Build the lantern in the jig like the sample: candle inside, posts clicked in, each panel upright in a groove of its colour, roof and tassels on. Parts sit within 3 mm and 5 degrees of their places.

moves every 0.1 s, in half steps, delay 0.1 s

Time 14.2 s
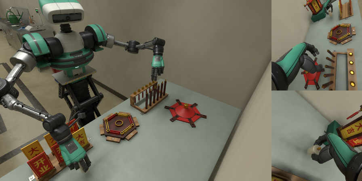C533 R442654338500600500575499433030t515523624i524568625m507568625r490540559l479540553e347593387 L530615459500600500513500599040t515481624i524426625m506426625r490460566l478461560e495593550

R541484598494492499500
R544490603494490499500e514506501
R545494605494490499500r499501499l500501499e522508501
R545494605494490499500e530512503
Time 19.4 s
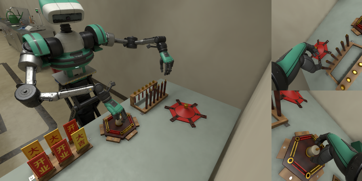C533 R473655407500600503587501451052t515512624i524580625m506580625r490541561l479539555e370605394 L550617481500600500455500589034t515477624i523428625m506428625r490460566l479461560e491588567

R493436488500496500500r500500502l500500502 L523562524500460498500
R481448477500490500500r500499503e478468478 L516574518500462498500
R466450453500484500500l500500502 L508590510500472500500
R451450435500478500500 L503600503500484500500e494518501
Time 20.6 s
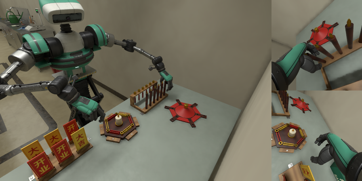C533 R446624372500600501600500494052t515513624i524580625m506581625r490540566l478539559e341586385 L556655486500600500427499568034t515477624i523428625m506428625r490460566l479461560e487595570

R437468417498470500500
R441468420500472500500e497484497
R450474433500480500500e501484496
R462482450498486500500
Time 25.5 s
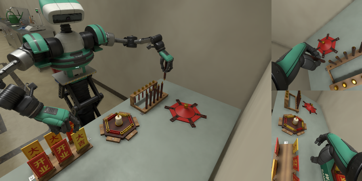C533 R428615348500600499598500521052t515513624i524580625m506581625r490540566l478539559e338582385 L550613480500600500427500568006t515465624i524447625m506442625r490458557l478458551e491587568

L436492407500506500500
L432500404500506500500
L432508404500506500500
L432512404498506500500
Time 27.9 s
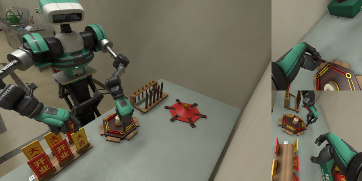C533 R428615348500600499598500521052t515513624i524580625m506581625r490540566l478539559e338582385 L483643385500600499443501582006t515465624i524447625m506442625r490458556l478458551e474602491

hold
L489504510504500499500
L477510517507500497500
L477514517
L485514513502500499500
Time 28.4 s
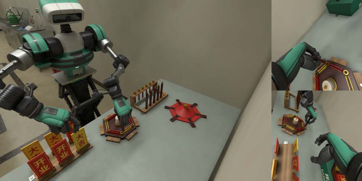C533 R428615348500600499598500521052t515513624i524580625m506581625r490540566l478539559e338582385 L480645387501600502443499582006t515465624i524447625m506442625r490458556l478458551e474603492

L494510507502500500500
L498508501
L500506500
hold
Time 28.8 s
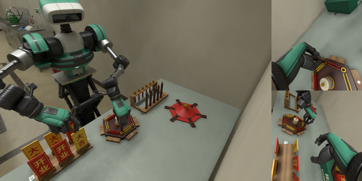C533 R428615348500600499598500521052t515513624i524580625m506581625r490540566l478539559e338582385 L479647388501600503443498582006t515465624i524447625m506442625r490458556l478458551e473605492

L500504500
L500506500
L500508502
L501508502
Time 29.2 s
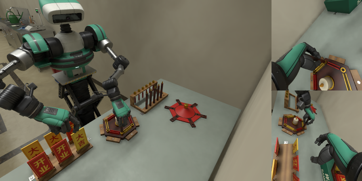C533 R428615348500600499598500521052t515513624i524580625m506581625r490540566l478539559e338582385 L479648388501600503443498582006t515465624i524447625m506442625r490458556l478458551e473605492

L502504500
hold
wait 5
L502498500
hold
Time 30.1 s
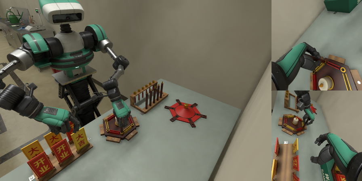C533 R428615348500600499598500521052t515513624i524580625m506581625r490540566l478539559e338582385 L479649389501600503443498582006t515465624i524447625m506442625r490458556l478458551e473605493

hold
L500506502
L500514502
L500526500
L500532500
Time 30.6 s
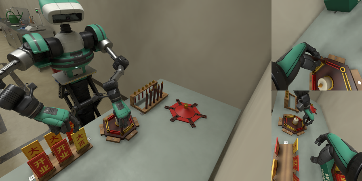C533 R428615348500600499598500521052t515513624i524580625m506581625r490540566l478539559e338582385 L479651389501600503443498582006t515465624i524447625m506442625r490458556l478458551e473606493

L500534502
L501540504t502482494i499505498
L503536503i498507497m500508497
hold
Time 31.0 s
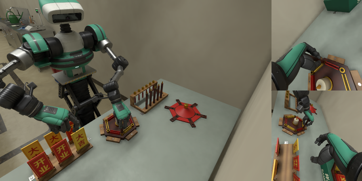C533 R428615349501600499598500521052t515513624i524580625m506581625r490540566l478539559e338582385 L479652388500600501443499582005t515466624i524448624m506443624r490458556l478458551e472607493

L501522504
L501510504
L501502502505500497500
L501494502
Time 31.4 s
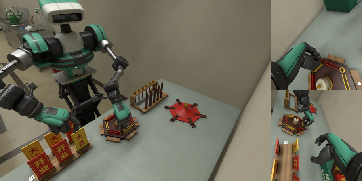C533 R428615348500600499598500521052t515513624i524580625m506581625r490540566l478539559e338582385 L479652388500600502443498582006t515466624i523448624m506442624r490458556l478458551e472607493

L500492502
Lt501485495i499506498m500507497
Lt501483494i498507497m500508496
Li498508497m499509496
Lt501487495i498506497m499507497
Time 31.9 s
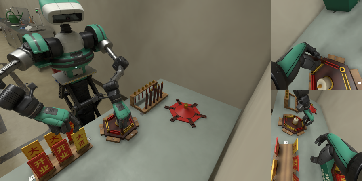C533 R428615348500600499598500521052t515513624i524580625m506581625r490540566l478539559e338582385 L479652389500600503443498582006t516466624i523447625m507442625r490458556l478458551e472607493

L500500500t500495499i500502499m500502499
L500502502t500501500i500499500m501499500
L500502502t500501500i500498500m501498500
L500498502t500502500i500498500m500498500
L498486501t500502500i500498500m500498500
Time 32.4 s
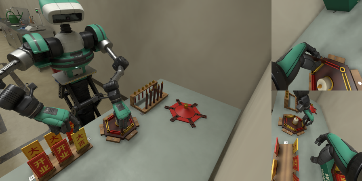C533 R428615348500600499598500521052t515513624i524580625m506581625r490540566l478539559e338582385 L479652389501600503444498583009t516468624i524446625m507440625r490458556l478458551e472607493

L498470501t500505500i500493500m500495500r500501501l500501501
L500446500t500510500i500484500m500489500r501503503l500500503e514478495
L500428500t499508500i500486500m500490500r500502506l501502505e516470493
L500418500m500494500l501501503e514466491
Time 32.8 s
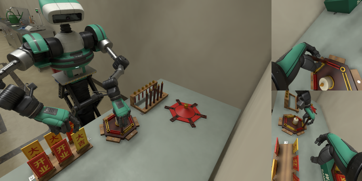C533 R428615348500600499598500521052t515513624i524580625m506581625r490540566l478539559e338582385 L479646389501600503443498582021t516473624i524438625m507435625r490459557l478459552e474604492

L501418502r500500503l501502504
L503434507r500500502
L509456514r500500502l501501503
R500500500 L525474533500498500500r500500502l500500502
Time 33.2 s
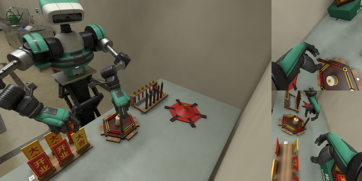C533 R428615348500600499598500521052t515513624i524580625m506581625r490540566l478539559e338582385 L479630389501600503443498582034t515478624i524429625m507428625r490460562l479461557e476598491

L543484555500496500500r500500502
L558490575500496500500r500500502
L568490588500496502500
L570494595500494502500
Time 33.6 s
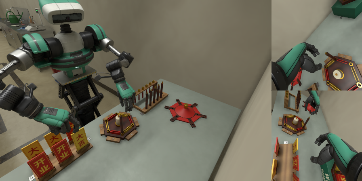C533 R428615348500600499598500521052t515513624i524580625m506581625r490540566l478539559e338582385 L487626399502600503442499581034t515478624i524429625m507428625r490460565l478461559e483600500

L572496595500492500500e538504591
L570498595500492500500
L570498595500492500500
L570500595500494500500
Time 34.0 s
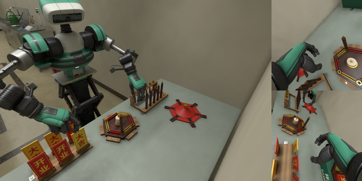C533 R428615348500600499598500521052t515513624i524580625m506581625r490540566l478539559e338582385 L502625419501600502438499578034t515478624i524429625m507428625r490460566l478461559e491601519

L572502595500492502500
L572502595500492502500
L571502593500492500500
L571504593500492500500e501478584
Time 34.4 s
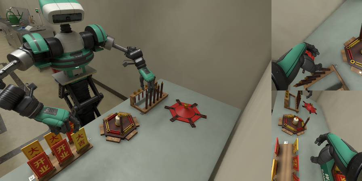C533 R428615348500600499598500521052t515513624i524580625m506581625r490540566l478539559e338582385 L517625438500600501433500575034t515478624i524429625m507428625r490460566l478461559e493601538

L570508595500492500500
L570508595500494500500
L570512595500494500500
L571516593500494500500
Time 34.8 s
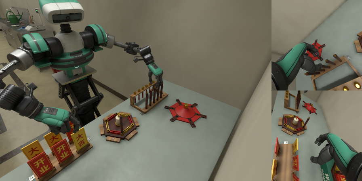C533 R428615348500600499598500521052t515513624i524580625m506581625r490540566l478539559e338582385 L532626458501600501430500571034t515478624i524429625m507428625r490460566l478461559e493596556

L566522587500494502500
L552528568
L538534548500496500500
L519548525
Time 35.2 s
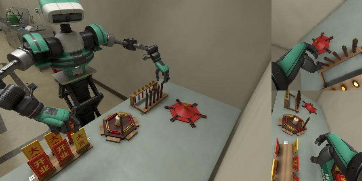C533 R428615348500600499598500521052t515513624i524580625m506581625r490540566l478539559e338582385 L545631475500600500427500569034t515478624i524429625m507428625r490460566l478461559e490592568

L506564508
L500580500
L500586500
L500568500
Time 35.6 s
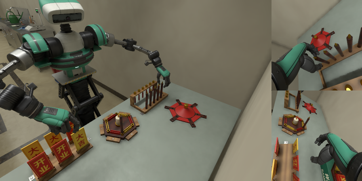C533 R428615348500600499598500521052t515513624i524580625m506581625r490540566l478539559e338582385 L548644479500600500426500568034t515478624i524429625m507428625r490460566l478461559e488594569

L500540500
L498520500
L498514500
hold
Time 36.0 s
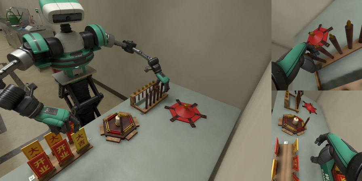C533 R428615348500600499598500521052t515513624i524580625m506581625r490540566l478539559e338582385 L548654479500600500426500568034t515478624i524429625m507428625r490460566l478461559e487598568

hold
hold
Lt500495500i500504500m500505500
hold
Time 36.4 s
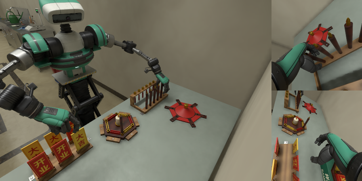C533 R428615348500600499598500521052t515513624i524580625m506581625r490540566l478539559e338582385 L548655479500600500426500568034t515478624i524429625m507429625r490460566l478461559e487598568

hold
Lt500496500i500504500m500505500
Lt500496500
Lt500496500i500504500m500505500
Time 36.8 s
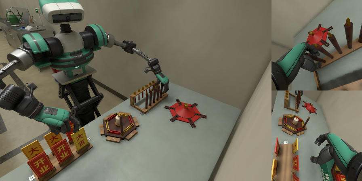C533 R428615348500600499598500521052t515513624i524580625m506581625r490540566l478539559e338582385 L548655479500600500426500568022t515472624i524434625m506435625r490460566l478461559e487598568

Lt500496500i500504500m500505500
Lt500496500i500504500m500505500
Lt500496500i500504500m500505500
Lt500496500i500504500m500505500
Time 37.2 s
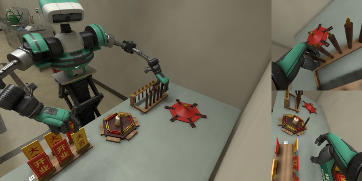C533 R428615348500600499598500521052t515513624i524580625m506581625r490540566l478539559e338582385 L548655479500600500426500568013t515467624i524439625m507441625r490460566l478461559e487598568

Lt500501500i500504500m499500500
Li500504500m500499499
Lt500497499i499500500m500502499
Lt501488497i499502499m500506498r500499499l500500499
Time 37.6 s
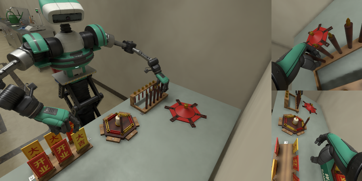C533 R428615348500600499598500521052t515513624i524580625m506581625r490540566l478539559e338582385 L548655479500600500426500568011t515469625i524443625m506441625r490460566l478461559e487598568

Lt501485496i499503499m500507498r500500497l501500497
Lt501485496i499506498m499507497
L500494500m499508497r500500497e503490503
L500482500r500500497l501499498
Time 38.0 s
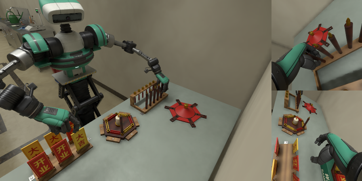C533 R428615348500600499598500521052t515513624i524580625m506581625r490540566l478539559e338582385 L548655479500600500426500568008t515465624i524442625m506443625r490460563l479461557e487598568

L500468500t501486495i498507497l501499498
L498456500r500500497l500500498
L500438502t501485495l500500498
L500414500i499508497m500508496r500499497l500500498
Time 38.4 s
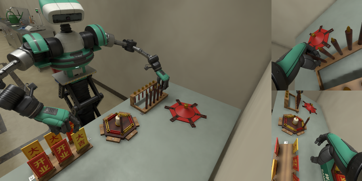C533 R428615348500600499598500521052t515513624i524580625m506581625r490540566l478539559e338582385 L548648479500600500426500568007t516465624i523441625m506444625r490460560l479460554e488595569

L500396500t500485495l500499498
L500388500r500499498l500499498
L497394497t500484494r500499498
L488410489500502500500t500483494i498508497m500509496l500499499
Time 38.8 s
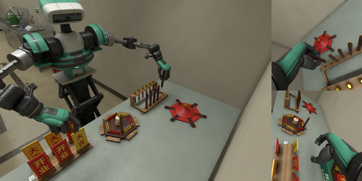C533 R428615348500600499598500521052t515513624i524580625m506581625r490540566l478539559e338582385 L548626479500600500426500567007t516465624i524442625m506444625r490459557l479459552e490590569

L475430476r499499499
L460448460500504500500i498509497r499498499
L443462444t500482493m500510495
L429474428500504502500
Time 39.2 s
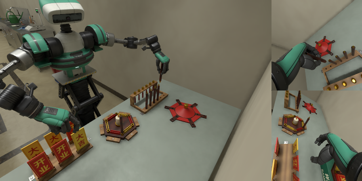C533 R428615348500600499598500521052t515513624i524580625m506581625r490540566l478539559e338582385 L542613472500600500428500569007t516465624i524442625m506444625r490458556l478458551e492588565

L420484420500506502500m499510495
L417494417500506500500
L417500417500506500500e510516430
L419506415500506500500e509514428
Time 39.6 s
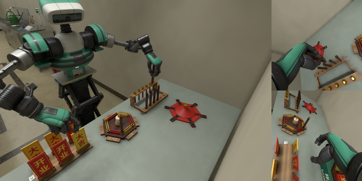C533 R428615348500600499598500521052t515513624i524580625m506581625r490540566l478539559e338582385 L525610456500600500430500571006t515464624i524442625m506444625r490457556l478458551e495592554

L419510417500506500500
L419516417500506500500
L419516417500506500500
L419520417500506500500
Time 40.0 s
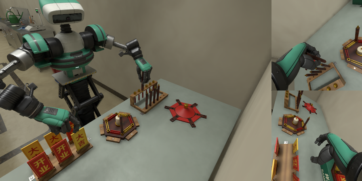C533 R428615348500600499598500521052t515513624i524580625m506581625r490540566l478539559e338582385 L508613438500600500433500575006t515464624i524442625m506444625r490457556l478458551e495596538

L418524419500506500500
L418526419498506500500
L420528420498506500500
L420532420500506500500
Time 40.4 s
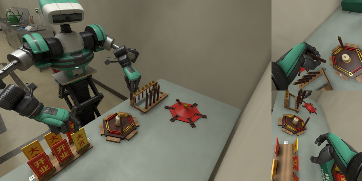C533 R428615348500600499598500521052t515513624i524580625m506581625r490540566l478539559e338582385 L491618421500600500437500577006t515464624i524442625m506444625r490457556l478458551e492600521

L422534422500506500500e466506426
L422536422498506500500e463504430
L424540423498506500500e458504433
L423546424498506501500
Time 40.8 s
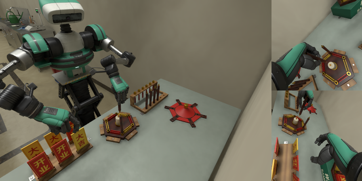C533 R428615348500600499598500521052t515513624i524580625m506581625r490540566l478539559e338582385 L474625405500600500440500580006t515464624i524442625m506444625r490457556l478458551e485601505

L429552428498506501500
L434560433500504500500
L447556446
L467546466498502500500
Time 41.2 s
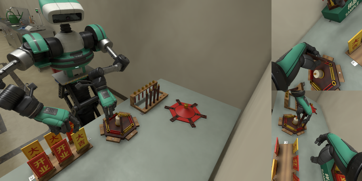C533 R428615348500600499598500521052t515513624i524580625m506581625r490540566l478539559e338582385 L460636390500600501443499582006t515464624i524442625m506444625r490457556l478458551e474603492

L485534484
L495522497
L498512500t499483494
hold
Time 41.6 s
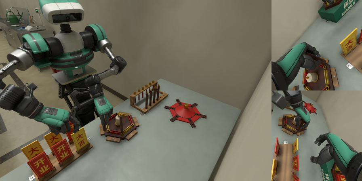C533 R428615348500600499598500521052t515513624i524580625m506581625r490540566l478539559e338582385 L456643387500600500443500582006t515464624i524442625m506444625r490457556l478458551e469605488

hold
hold
Lm500511494
L504500511
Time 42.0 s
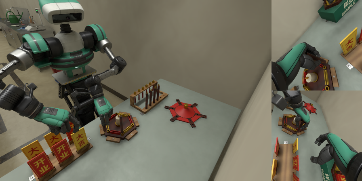C533 R428615348500600499598500521052t515513624i524580625m506581625r490540566l478539559e338582385 L456643387500600500443500582006t515465624i524442625m506444625r490457556l478458551e468605489

L510504529499500496500
L514508538497500493500
L511514533e522508528
L508512520500500498500e514504518
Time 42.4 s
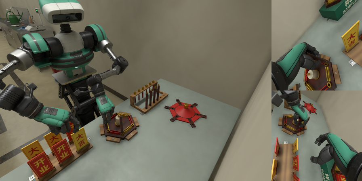C533 R428615348500600499598500521052t515513624i524580625m506581625r490540566l478539559e338582385 L458644392503600499443503582007t515465624i524442625m506444625r490457556l478458551e471607493

L504508507500500498500
L500506500
L500506500
L500506502
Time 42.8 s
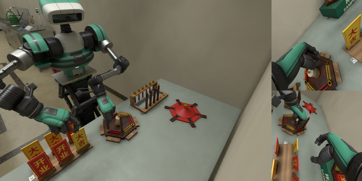C533 R428615348500600499598500521052t515513624i524580625m506581625r490540566l478539559e338582385 L459646394504600499443503582007t515465624i524442625m506444625r490457556l478458551e473608495

L500504502
L500506500
L500508500
L500506500
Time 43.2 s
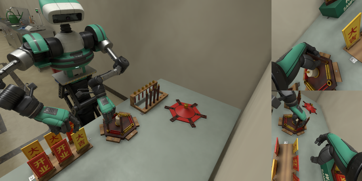C533 R428615348500600499598500521052t515513624i524580625m506581625r490540566l478539559e338582385 L459648394504600499443503582007t515465624i524442625m506444625r490457556l478458551e473609495

hold
L500500500
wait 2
L500506500
L500516500
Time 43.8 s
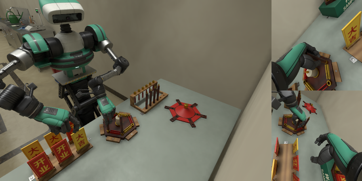C533 R428615348500600499598500521052t515513624i524580625m506581625r490540566l478539559e338582385 L459648394504600499443503582007t515465624i524442625m506444625r490457556l478458551e473609495

L500526500
L500530500
L501534502
L501538502
